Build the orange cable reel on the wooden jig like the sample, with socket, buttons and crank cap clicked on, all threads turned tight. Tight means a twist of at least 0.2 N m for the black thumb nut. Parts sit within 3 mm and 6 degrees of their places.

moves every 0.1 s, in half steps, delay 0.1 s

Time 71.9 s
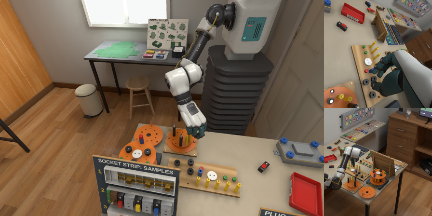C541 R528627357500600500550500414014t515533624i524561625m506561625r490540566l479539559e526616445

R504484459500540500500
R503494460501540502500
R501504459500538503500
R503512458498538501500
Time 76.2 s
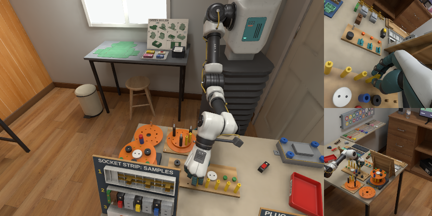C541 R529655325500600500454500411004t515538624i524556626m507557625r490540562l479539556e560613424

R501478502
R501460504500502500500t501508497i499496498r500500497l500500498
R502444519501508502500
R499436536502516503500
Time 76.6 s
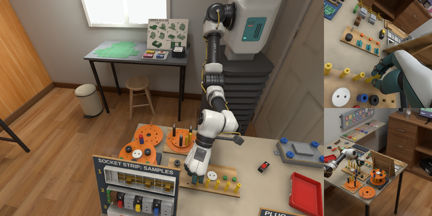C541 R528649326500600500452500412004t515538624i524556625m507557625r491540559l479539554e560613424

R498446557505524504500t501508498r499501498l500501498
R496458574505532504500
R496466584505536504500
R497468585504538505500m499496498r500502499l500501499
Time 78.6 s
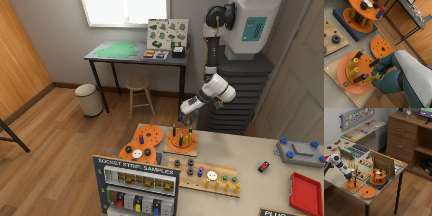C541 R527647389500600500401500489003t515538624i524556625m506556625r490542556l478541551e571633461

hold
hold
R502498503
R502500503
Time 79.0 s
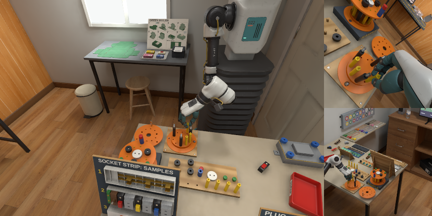C541 R527648389500600500401500489003t515538624i524556625m506556625r490542556l478541551e571633462

R504502502
R503504500
R503506500
R502508499
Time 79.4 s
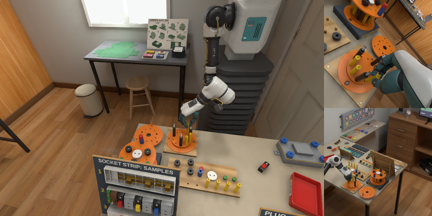C541 R527649389500600500401500489003t515538624i524556625m506556625r490542556l478541551e571634463

R503510498
R503508498
hold
R503500500
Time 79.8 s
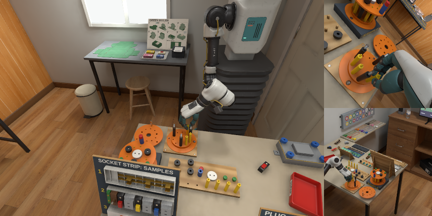C541 R527651389500600500401500489003t515538624i524556625m506556625r490542556l478541551e572634463

hold
hold
R501494502t501506498i499497499m500497499
Rt500502500i499499500m500499500
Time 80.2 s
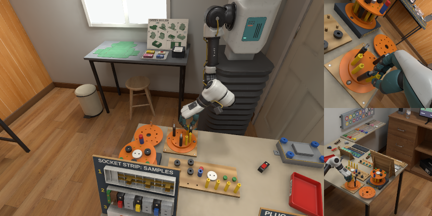C541 R527651389500600500401500489003t515538624i524556625m506556625r490542556l478541551e572634463

Rt500499500i500501500m500501500
R503496500t500497500i500503500m500503500
Rt500496500i500504500m500504500
Rt500497500i500503500m500503500
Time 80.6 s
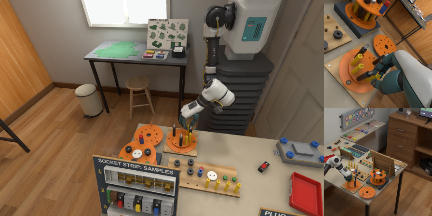C541 R527651389500600500401500489009t515535624i524559625m506559625r490542556l478541551e572634463

Rt500498500m500501500r500499502l500499501
R502494499t500499500r500499504l500499503
R502476499t500499500l501498506
R502456496m500501500r500499506
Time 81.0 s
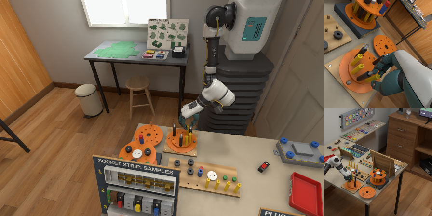C541 R527650389500600500401500489013t515533624i524561625m506561625r490541560l478540554e572633462

R504440479500498500500l500500503
R509438458502492499500i499501500r500499505l500500503
R512452430502480499500r500500502l500500502
R515470411500470500500r500500502
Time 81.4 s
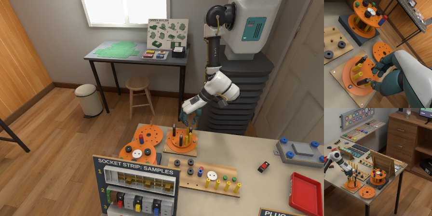C541 R529638380500600501402500482014t515533624i524561625m506561625r490540565l478539559e572630451

R517486399498466501500l500500501
R517496397498466501500
R516504395500466500500
R516510395499468498500
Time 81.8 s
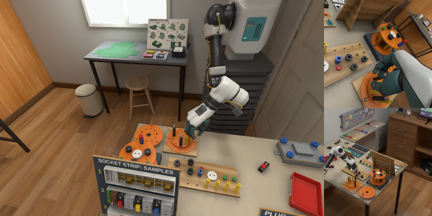C541 R532637358500600501409500458014t515533624i523562625m506562625r490540566l478539559e572623438

R516520395497468500500
R515526398497466500500
R516528405497466500500
R515526414497468500500
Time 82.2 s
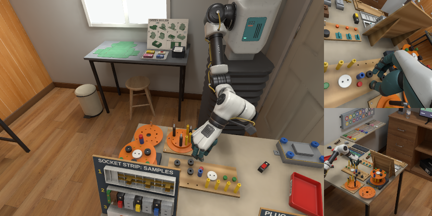C541 R535643336500600501422501438014t515533624i523562625m506562625r490540566l478539559e570616427

R512520436497474500500
R507512457497484500500
R505508471498492501500
R506506478
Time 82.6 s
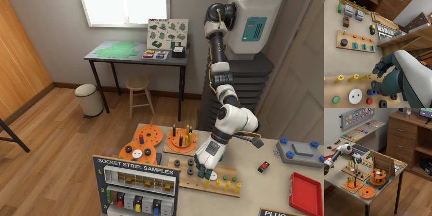C541 R537646325500600501431500428014t515533624i523562625m506562625r490540566l478539559e569610421

R504502489
hold
hold
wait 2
R501510502t500496500i500503500m500503500
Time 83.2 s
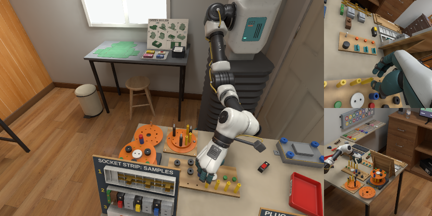C541 R537647323500600500431500428014t515533624i523562625m506562625r490540566l478539559e569609420

R501522502499500498500
R502526503
R502524503
R501516502
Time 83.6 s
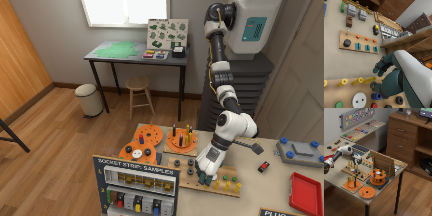C541 R537652323501600500431501428021t515529624i523564625m506564625r490540566l478539559e568609420

R501510502
hold
hold
hold
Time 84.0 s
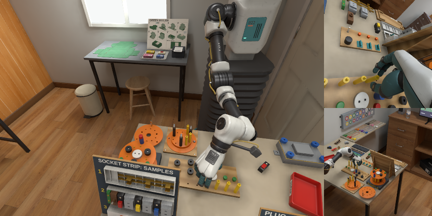C541 R537654323501600500431500428021t515529624i523564625m506564625r490540566l478539559e568610421

R503498500t500506500i500496500m500496500
hold
Rt500506500i500495500m500495500
Rt500505500i500495500m500495500
Rt500505500i500495500m500495500
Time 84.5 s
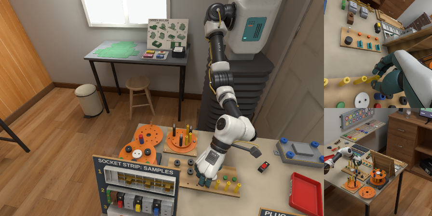C541 R537655323501600500431500428010t515535625i523560625m506560625r490540566l478539559e568609420

Rt500505500i500495500m500495500
Rt500501500i500498500m500499500
R502498503t501506498i500498499m500498499r500500499l501500499
Rt501511496i499497498m500497497r500500497l501500497
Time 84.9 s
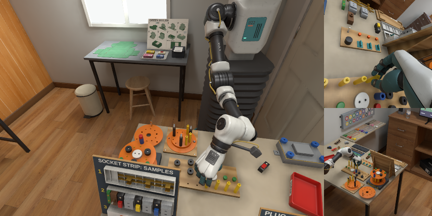C541 R537655323501600500431500428006t515536625i524556626m506557626r490540566l478539559e568610420

hold
Ri499495499m500495498r500500497l501500497
R501496502r500500497
R501492502i499494498r500500497l500500498
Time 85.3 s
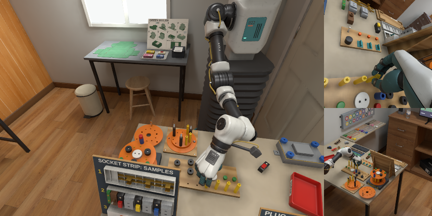C541 R537655323501600500431500428004t515539624i524557626m506557625r490540563l479539556e568610421

R501478502r500500497l500500498
R501460504
R497440512i499496499r500501497l500501498
R491430527500502500500
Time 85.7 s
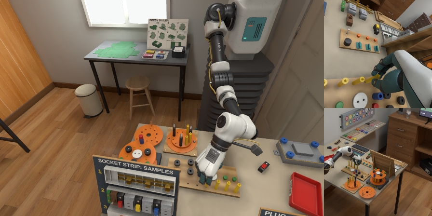C541 R537650324501600500431500428003t515538624i524556625m506557625r491540559l479539554e568610421

R477428550500508500500
R468434570500516500500i499495498r499501498l500501499
R463444581500518500500
R463452586501516502500
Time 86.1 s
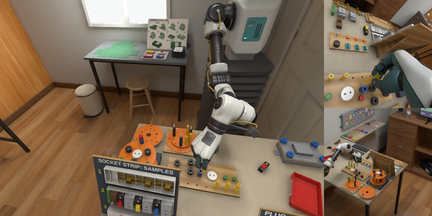C541 R532636335501600499426500433003t515538624i524556625m506557625r490541557l478541552e566615426

R461460590503516500500r500502499l500501499
R459466591502516499500
R459474591502516499500
R457480593501516502500
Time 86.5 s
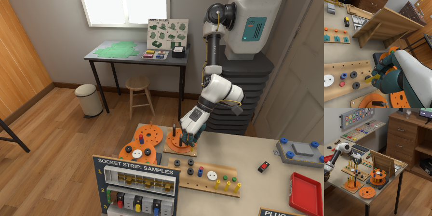C541 R522628353501600499418500442003t515538624i524556625m506557625r490543556l478542551e559622436

R456488594501516502500
R457500593503516500500
R463524583502516499500
R469548571500512500500
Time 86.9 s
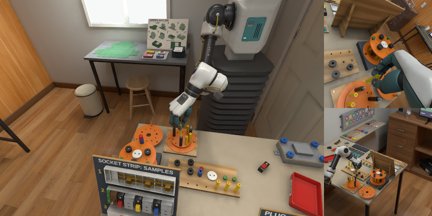C541 R513627373500600499412500452003t515538624i524556625m506557625r490543556l478542551e547627450

R481570547501508502500
R491576522
R500568507500500500500
R503550500
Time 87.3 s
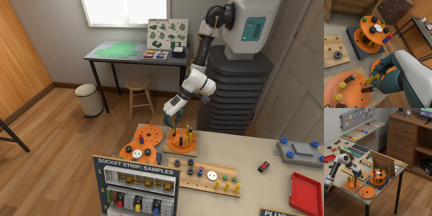C541 R508642381500600500410500456003t515538624i524556625m506557625r490543556l478542551e544631463

R503526500
R503506500
hold
hold
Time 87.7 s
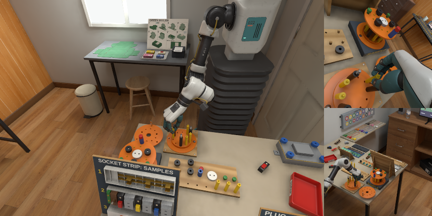C541 R509648381500600499410500456003t515538624i524556625m506557625r490543556l478542551e545631465

R502498499
R499502498
R499502498
R500504500
R503506500
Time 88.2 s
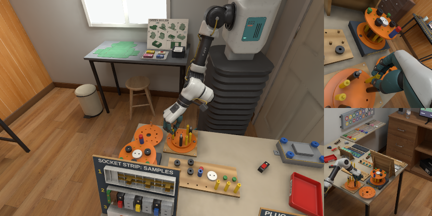C541 R508649381500600499410500456003t515538624i524556625m506557625r490543556l478542551e545631465

R506508501
R506508501
R507508502
hold
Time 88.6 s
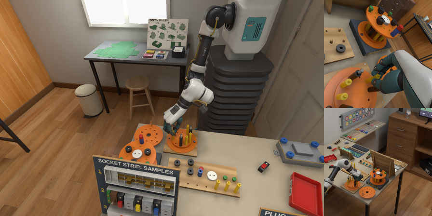C541 R509651381500600499410500456003t515538624i524556625m506557625r490543556l478542551e546632466

hold
hold
Rt501505499i499498499m500497499
R501494502t500501500i500499500m500499500
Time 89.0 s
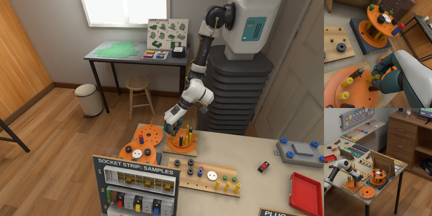C541 R509651381500600499410500456004t515538625i524556625m506557625r490543556l478542551e546632466

Rt500498500i500502500m500502500
Rt500496500i500504500m500505500
Ri500504500
Rt500497500
